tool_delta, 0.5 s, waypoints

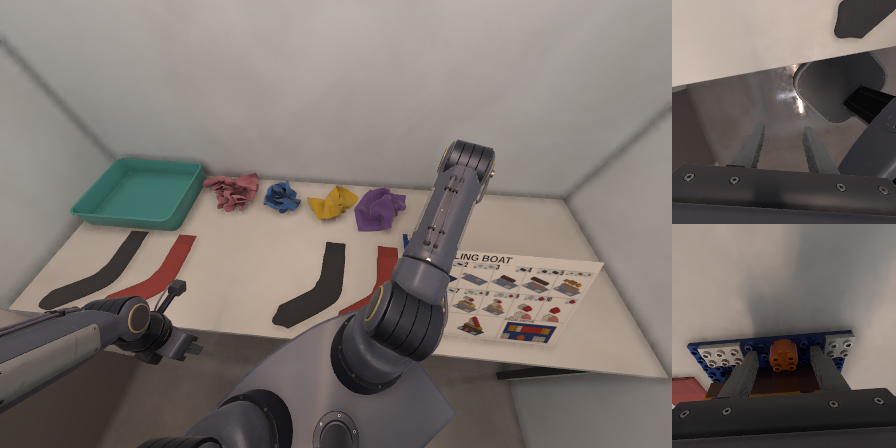R 378 783 497, -3 94 -35, 100 0 -8, 60. L -341 609 91, 0 100 0, 94 0 -35, 44. Base. Head -33 55. Camera 811, 0 82 58, 100 0 0

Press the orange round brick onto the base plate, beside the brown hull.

R493493472 L500500500 B500500500 E500500
